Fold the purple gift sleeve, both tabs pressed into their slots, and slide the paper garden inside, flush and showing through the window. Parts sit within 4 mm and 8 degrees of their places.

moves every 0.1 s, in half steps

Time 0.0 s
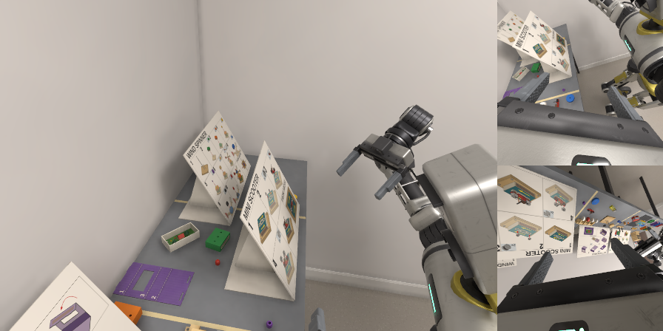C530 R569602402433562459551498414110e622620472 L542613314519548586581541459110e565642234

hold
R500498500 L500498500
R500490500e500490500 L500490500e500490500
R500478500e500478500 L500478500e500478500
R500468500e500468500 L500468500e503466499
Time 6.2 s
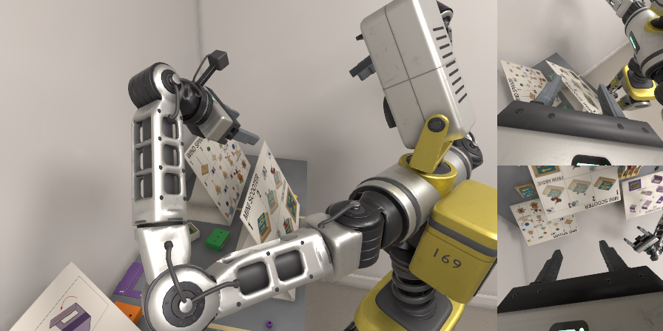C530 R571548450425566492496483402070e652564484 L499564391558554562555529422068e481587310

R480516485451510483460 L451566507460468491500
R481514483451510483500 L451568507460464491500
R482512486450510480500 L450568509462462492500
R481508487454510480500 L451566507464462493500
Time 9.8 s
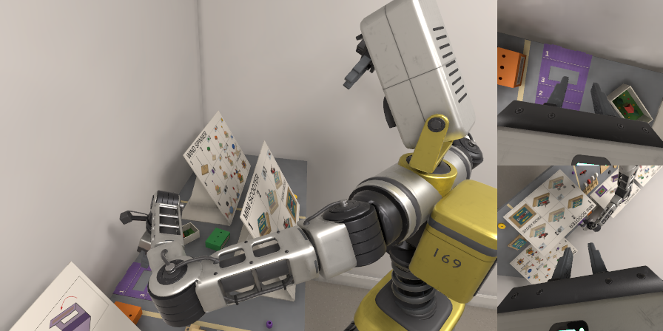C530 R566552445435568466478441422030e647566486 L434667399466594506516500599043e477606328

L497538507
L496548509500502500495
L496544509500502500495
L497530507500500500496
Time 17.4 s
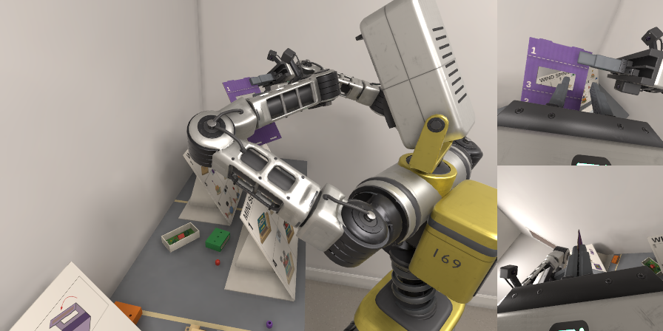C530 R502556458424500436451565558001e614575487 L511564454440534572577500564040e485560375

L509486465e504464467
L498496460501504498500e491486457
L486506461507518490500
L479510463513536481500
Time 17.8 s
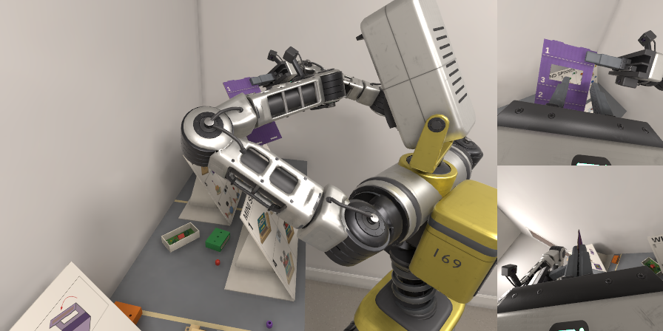C530 R503556458424500436451565558001e614575487 L511562446445534576580496560040e482558365

L477514464515544476500
L477514464516546474500
L480514465515546476500
L481514463515546476500
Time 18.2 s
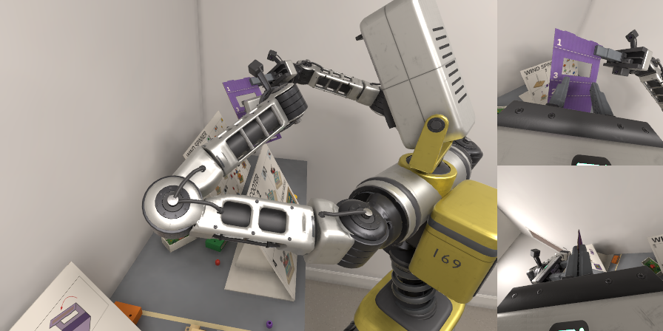C530 R502556458424500436451565558001e614575487 L506566438479532593592476529040e474577337

L479512463513546475500
L479512464511546474500
L480510467510544476500
L481508470510540478500
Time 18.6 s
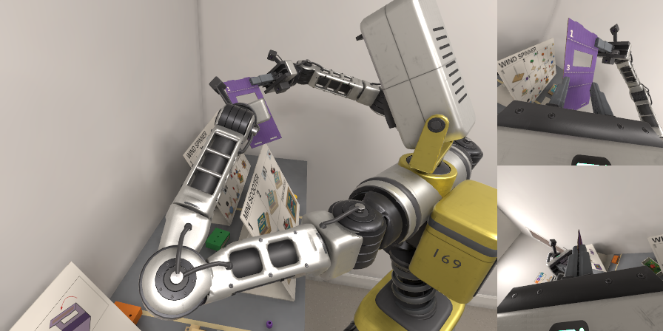C530 R502556458424500436451565558001e614575487 L502568430516524596590457496040e480586314

Re500498500 L483516475508542477500e514526473
L487526479508546477500e504532495
L490536487508548477500e494536519
L497538497506550476500e483542538
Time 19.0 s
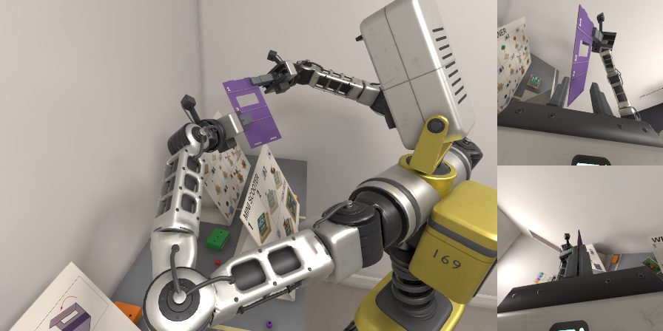C530 R502556458424500436451565558001e614575487 L498574425549513586576444466040e481593311

L501542503506550476500
L503544503506550476500
L501534503504536482500
L502516501501516492500
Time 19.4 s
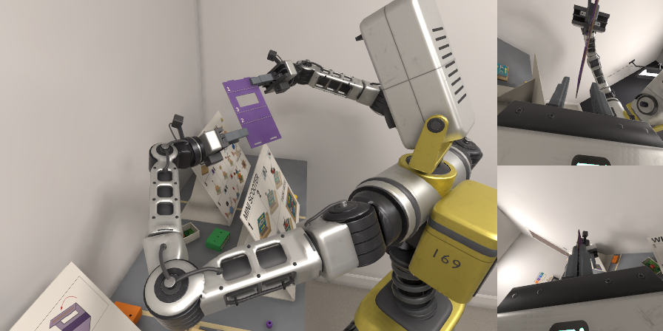C530 R502556458423500436451565558001e614575487 L498582426575500566550435442040e477602323

L503502499500504500500
hold
hold
L501500503498500499493
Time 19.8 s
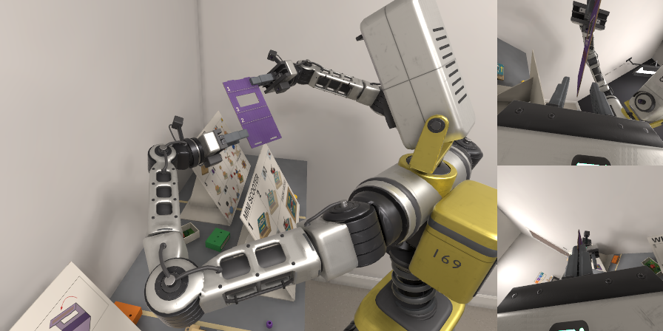C530 R502556458424500436451565558001e614575487 L498582426577500564549435441040e477603324

L513500510
L526500520
L531498524500500500493
L529498524
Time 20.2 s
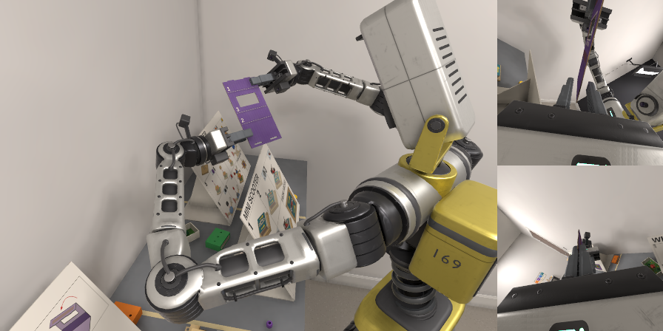C530 R502556458424500436451565558001e614575487 L503582429577500564548435442026e476604327

L518500514500500500494
hold
L500500500500500500493
hold
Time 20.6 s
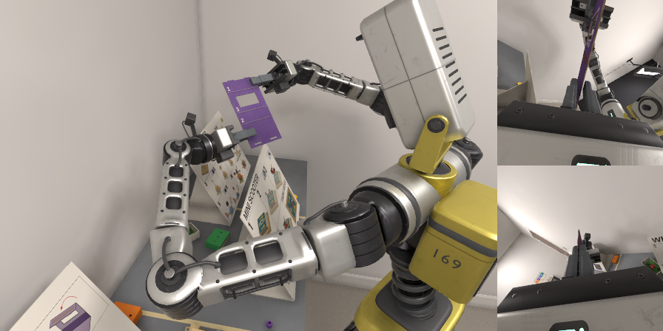C530 R502556458424500436451565558001e614575487 L505582431577500564548435442012e476604328

L500500500500500500496
hold
L500500500500498500497
hold
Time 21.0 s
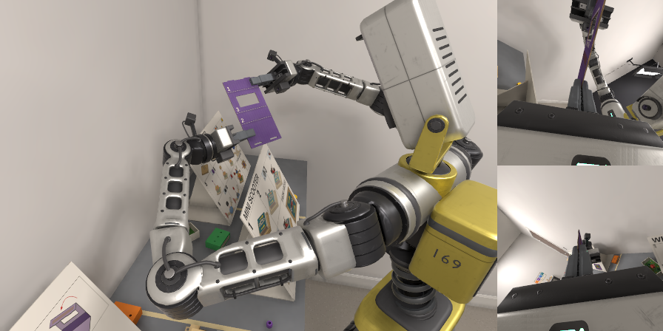C530 R502556458424500435451565558001e614575487 L505582431577500564549435442001e476604328

L498500499500500500497
hold
L500500500
R501500503502500501500
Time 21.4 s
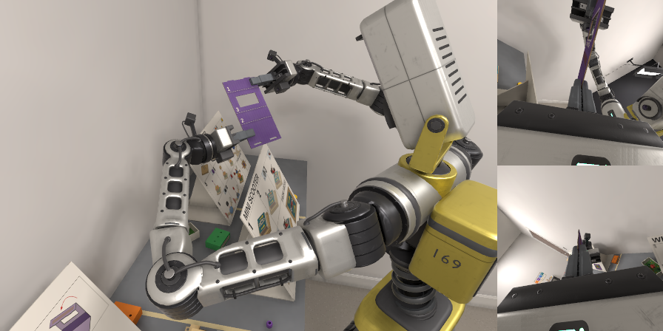C530 R502556458424500436451565558001e614575487 L505582431577500564549435442001e476604328

R501500503508500508500 L500500500498500499500
R499500502517500516500 L498500499497500497500
R499502502529500524500 L500500500493500495500
R499502502536500531500 L500498500492500492500
